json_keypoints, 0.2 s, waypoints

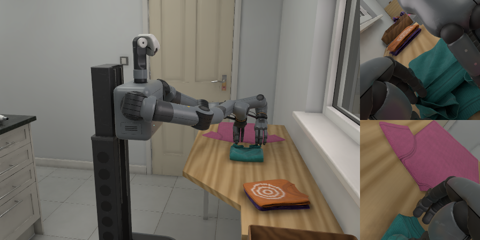R 514 284 55, 0 -8 -100, 0 100 -8, 32, tips 16 23 124, 26 71 125, 6 71 125, -15 72 121. L 634 288 52, 0 -21 -98, 1 98 -21, 32, tips 16 -23 124, 26 -72 124, 6 -71 124, -15 -72 121. Base. Camera 476 -1389 614, -16 95 -26, 99 17 0
{"right": {"points": [513.8, 293.9, 174.3, 514.1, 257.9, 56.9, 514.0, 309.9, 52.5], "thumb": [16.3, 22.7, 123.5], "index": [25.7, 71.2, 124.6], "middle": [5.6, 71.5, 124.5], "ring": [-14.8, 71.8, 121.5]}, "left": {"points": [633.7, 312.3, 169.5, 634.1, 313.1, 46.7, 633.8, 262.0, 57.5], "thumb": [16.4, -22.7, 123.5], "index": [25.8, -71.6, 124.5], "middle": [5.6, -71.4, 124.4], "ring": [-14.8, -71.6, 121.2]}, "base": [0.0, 0.0, 0.000]}

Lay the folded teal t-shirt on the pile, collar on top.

{"right": {"points": [514.3, 301.3, 178.3, 514.5, 268.3, 59.7, 514.3, 322.6, 57.1], "thumb": [16.3, 21.0, 123.5], "index": [25.7, 72.9, 124.6], "middle": [5.6, 71.7, 124.5], "ring": [-14.6, 72.1, 121.5]}, "left": {"points": [633.6, 322.3, 173.3, 634.0, 325.2, 50.3, 633.7, 271.7, 61.1], "thumb": [16.4, -21.7, 123.5], "index": [25.6, -71.9, 124.5], "middle": [5.6, -71.6, 124.3], "ring": [-14.7, -72.2, 121.2]}}
